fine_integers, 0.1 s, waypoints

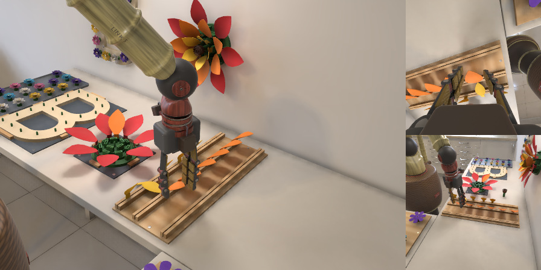R 521 -173 73, 7 5 -100, -99 7 -7, 53. Base. Camera 53 -737 647, 59 62 -51, 74 -66 6
52076,-17349,7313,-20814,22379,-268,5333,0,0,0

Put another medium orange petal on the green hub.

52046,-17133,6752,-20814,22389,-240,5333,40,50,0
